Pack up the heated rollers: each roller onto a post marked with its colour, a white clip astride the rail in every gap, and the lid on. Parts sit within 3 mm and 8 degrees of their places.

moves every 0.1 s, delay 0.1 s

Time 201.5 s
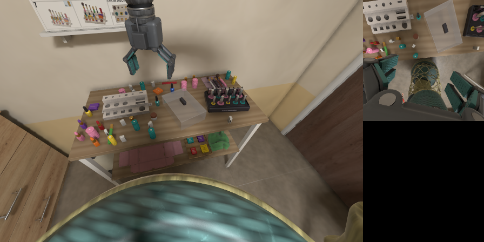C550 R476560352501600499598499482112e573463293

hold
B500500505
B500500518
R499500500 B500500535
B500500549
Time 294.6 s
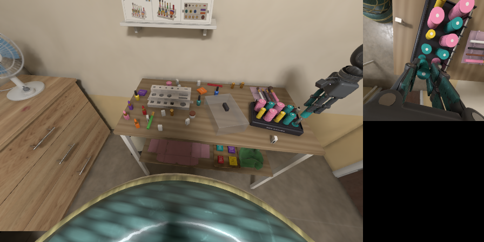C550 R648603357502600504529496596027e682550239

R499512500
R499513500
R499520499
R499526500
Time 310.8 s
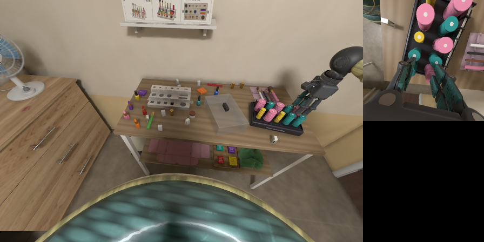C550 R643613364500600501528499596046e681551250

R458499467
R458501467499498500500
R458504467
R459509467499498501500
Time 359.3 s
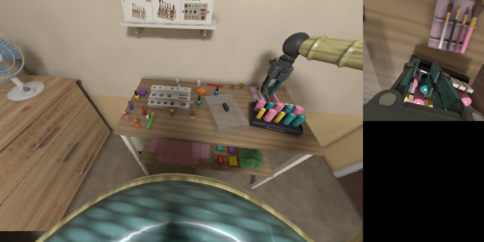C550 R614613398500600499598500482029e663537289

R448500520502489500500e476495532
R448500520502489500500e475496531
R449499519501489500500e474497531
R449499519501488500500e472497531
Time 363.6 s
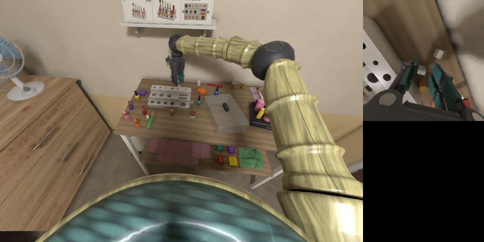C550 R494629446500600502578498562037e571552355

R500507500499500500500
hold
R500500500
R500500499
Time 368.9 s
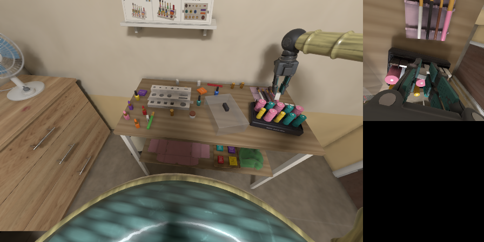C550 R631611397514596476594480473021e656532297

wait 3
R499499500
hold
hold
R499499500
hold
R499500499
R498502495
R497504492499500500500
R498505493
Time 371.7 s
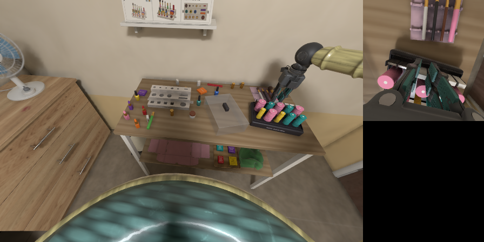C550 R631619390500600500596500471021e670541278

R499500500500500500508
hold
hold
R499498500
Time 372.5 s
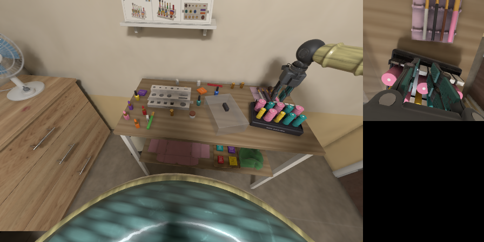C550 R630615390500600500596500471029e669539278

R449495495500489499500e491494514
R447498495500487500500e490493516
R446499494500485501500e488492518
R447500494499485501500e487493519
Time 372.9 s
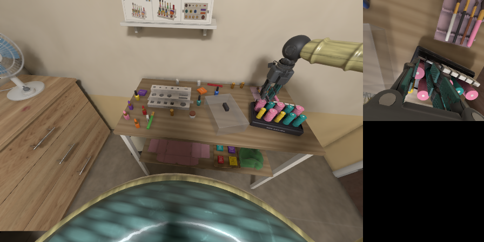C550 R610612388500600500599500487029e665535283

R447500494499484500500e485494522
R447499494500482500500e484494522
R446499494500481501500e484495522
R446499494500480501500e482494523
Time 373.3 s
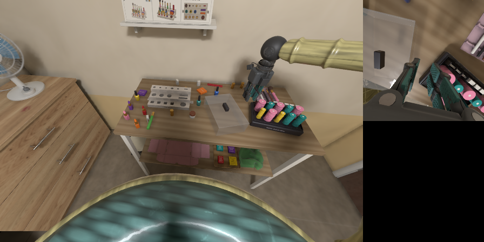C550 R587612386501600499599499512029e659532292

R446500495500480500500e479494526
R447501494500480500500e478495526
R447500494500479501500e477496526
R447500494500478501500e475496526
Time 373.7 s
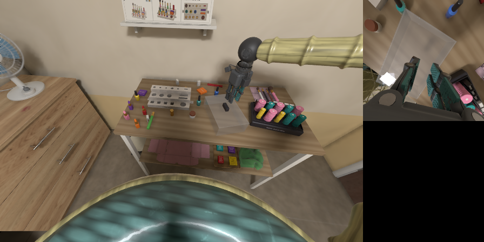C550 R564612383501600499591499541029e650529304

R447499494500478501500e473498527
R447500494500478501500e471498527
R447500494500478501500e470499527
R447500494500479500500e468499527
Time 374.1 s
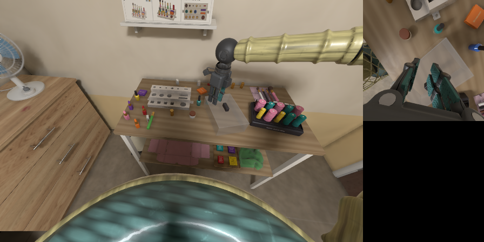C550 R541612381500600499572500569029e638528316

R447500494500479500500e466499526
R447500494500479501500e465500525
R447500494501479501500e464501524
R447499494501479501500e463501523
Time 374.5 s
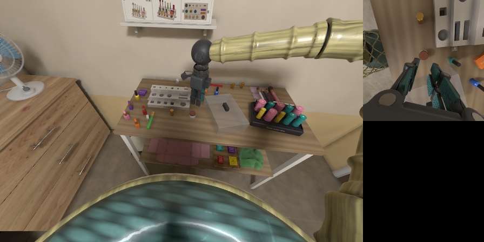C550 R518612378501600499546500589029e623527328

R447500494500480500500e461503523
R447500494500481500500e459504522
R447501494500482501500e458504520
R447500494500483501500e458504518
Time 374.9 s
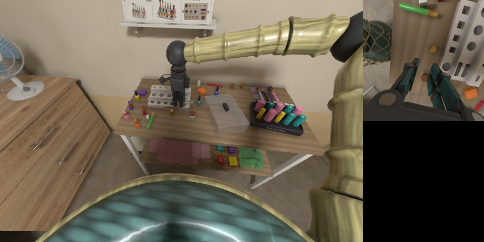C550 R494612376501600500517500599029e605528338

R448500494501484500500e457505517
R448502494501485500500e455505515
R448505494500486501500e455507514
R450509494500488501500e456511513
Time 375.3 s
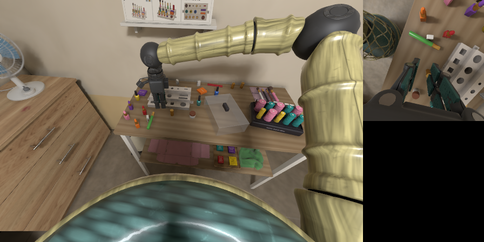C550 R471613373501600500492500600029e585530346

R456516495501490500500e460512511
R465522496501493500500e467515509
R479523497500497501500e480513506
R491522499500499501500e491511504
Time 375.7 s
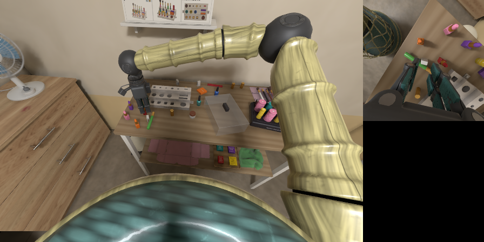C550 R452619371501600500477500597029e568535351

R498515500
R499507500
hold
R501500500
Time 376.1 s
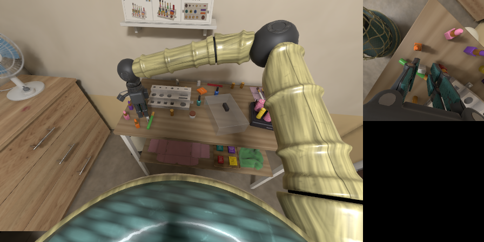C550 R449626371500600500476500597029e564538352

hold
hold
hold
hold
hold
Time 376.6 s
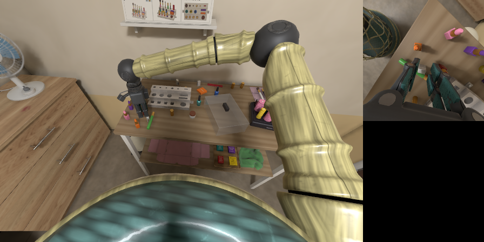C550 R450626371500600500476500597029e565538352

R501500499
hold
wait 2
R500508500500500500508
R500515500500499500500
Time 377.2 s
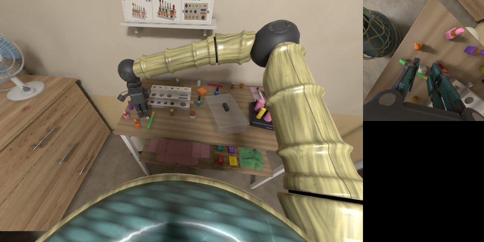C550 R450626371500600500476500597029e565538352

R500517499e499511503
R500515499e499510503
R500509499e499507502
Re500501500
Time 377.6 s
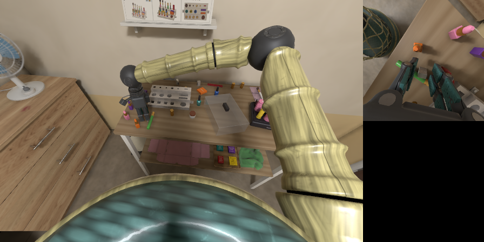C550 R450633370500600500475500597037e564542353

hold
hold
R500500500500500500475
hold
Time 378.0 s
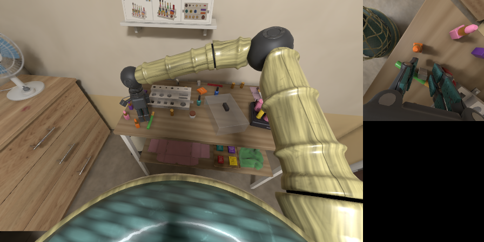C550 R450633370500600500475500597037e564542353

hold
R500500500
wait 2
R500498500
R500490500
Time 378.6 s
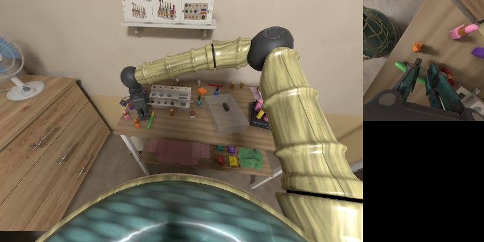C550 R450633371500600500475500597021e564542353

R500479500
R502466500500503500500e505483495
R505457501499506500500e509479493
R515455504499508499500e516477491
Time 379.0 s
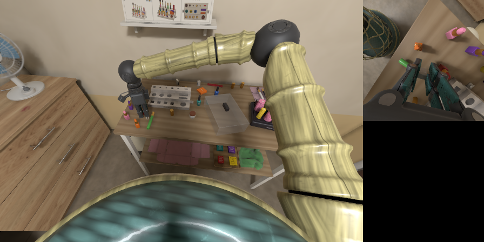C550 R450625371500600500477500597021e566537352

R526460506498511499500e524480490
R536470507498513499500e532483489
R544480508498514498500e536487489
R548489509498515498500e538491489
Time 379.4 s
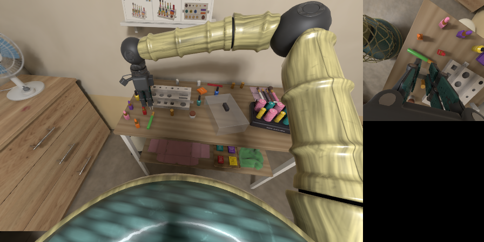C550 R461607373501600498492502600021e576528347

R549495510498516498500e538494488
R549499510498517498500e537495487
R549500510498517497500e536497487
R549500510498518497500e534497486
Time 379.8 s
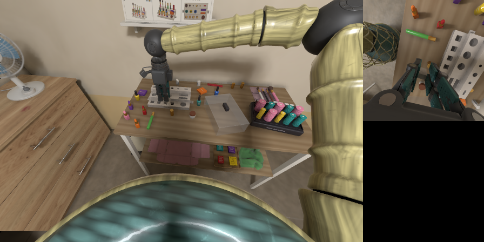C550 R482604377502600495517504599021e593525342

R549501510498519497500e533496485
R550501509499519497500e532496484
R549500509499520496500e530496484
R549500509498520496500e528497484
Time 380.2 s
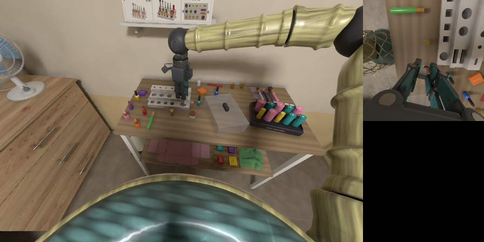C550 R504605381504600492544505590021e608524335

R549500510498520496500e527497483
R550501510499520496500e525497483
R550500509499520496500e525497482
R550500509499520496500e523498483
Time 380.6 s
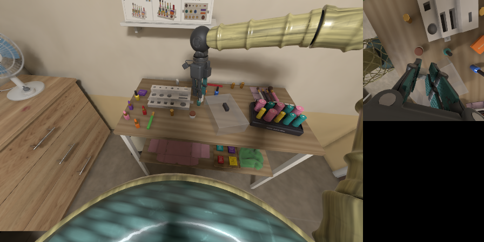C550 R525605385506599488569504572021e620523327

R550501509499520495500e522499484
R550500509500520495500e520498484
R550499509500520495500e519498483
R550500508500519495500e518499484
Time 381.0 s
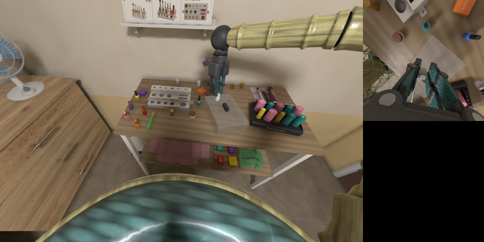C550 R548606389508598485588500548021e630522319

R550500508499518495500e517500485
R551500508499518494500e516500485
R551500507500518494500e515501486
R550500507501517495500e514500486
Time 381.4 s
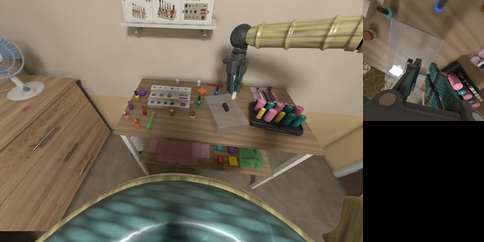C550 R570606392510598481598494521021e638522313

R551500507500516495500e513501487
R551500507500515495500e512502488
R551500508500514495500e512504489
R550500507500513495500e510503490
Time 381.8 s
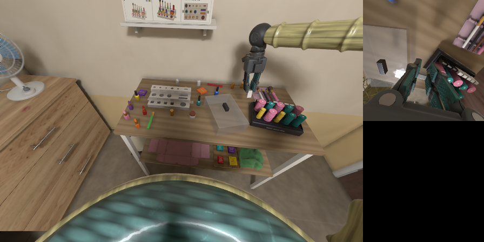C550 R592606396512597478599487496021e645523306

R550501506501512495500e510503490
R547503505501510496500e510504491
R542504504500508497500e508505493
R532508502500505498500e507506495
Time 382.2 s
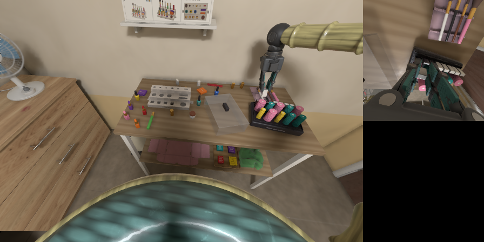C550 R614607398513596477596481477021e649525302

R521510500e506506496
R510507499e504504498
R503504499
hold
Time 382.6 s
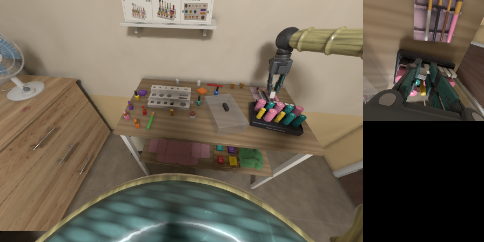C550 R625610399514596476594480473021e652528300

hold
hold
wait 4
R498500500
hold
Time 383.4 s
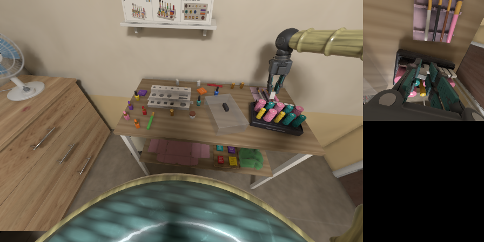C550 R625611398514596476594480473021e652528300

hold
hold
R498502495
R496505491
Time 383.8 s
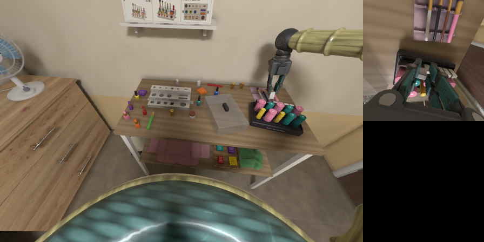C550 R624611398514596476594480473021e652528301

R497506492499501500500
R497505496
R497506500
R498505500
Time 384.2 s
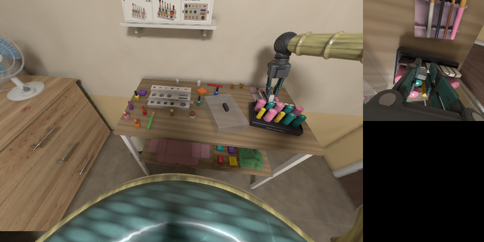C550 R623614396514596475594479473021e653528299

R499504500501500501500
R500503499501500502500
R500502498502500503500
R499501497504500504500
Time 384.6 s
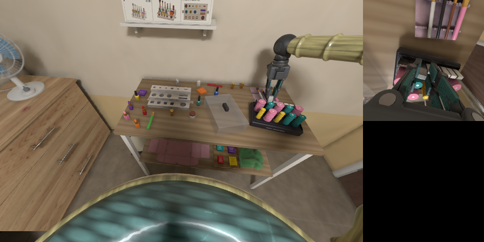C550 R623616395512596476594481473021e653529299

R500501495510500507500e521509474
R502503493514500509500e528513464
R502508494514500508500e526515466
R500511496511500505500
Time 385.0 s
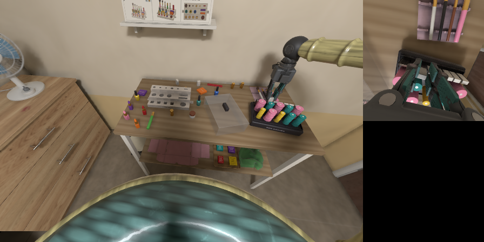C550 R624617393503600491596494471021e661532290

R499508498507500503500
R499502498
hold
R499499500
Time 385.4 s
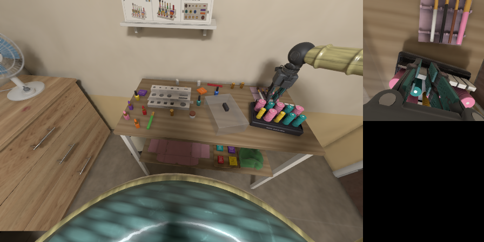C550 R625620392500600500596500471021e666536282

R499499500500501500510
R499499500500501500508
hold
hold
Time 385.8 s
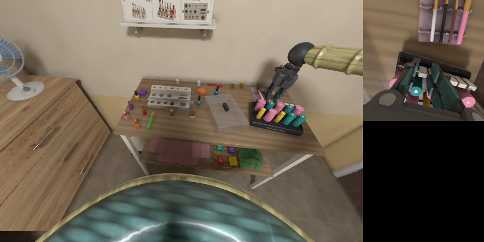C550 R625619392500600500595500470029e666536282

R500498500
R499489501
R494481504500499500500
R478482513501496500500e490492514
